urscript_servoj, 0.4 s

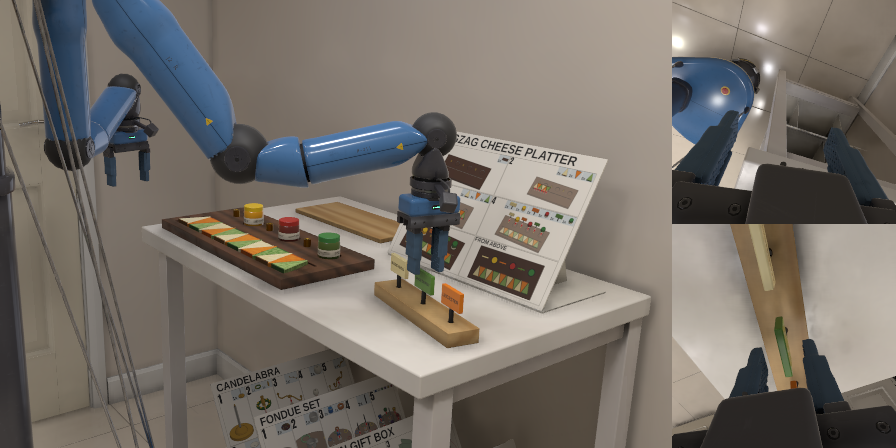R joints 25 28 75 0 -103 -112, 551 -438 97, -1 0 -100, 100 -6 -1, 36. L joints 55 -7 121 0 -114 55, 252 462 92, 0 0 -100, 94 34 0, 85. Torso joints 782. Base. Camera -188 -1522 520, 45 86 -26, 89 -46 2
servoj([0.4417, 0.4937, 1.3073, -0.0004, -1.8064, -1.9494]) # right
rq_move(157) # right
servoj([0.9601, -0.1191, 2.1037, -0.0023, -1.9827, 0.9586]) # left
rq_move(25) # left
set_torso([0.782])
set_base([0.000, 0.000, 0.0000])

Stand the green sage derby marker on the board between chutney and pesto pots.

servoj([0.4404, 0.4839, 1.2503, -0.0003, -1.7382, -1.9484]) # right
set_base([0.000, 0.000, -0.0001])
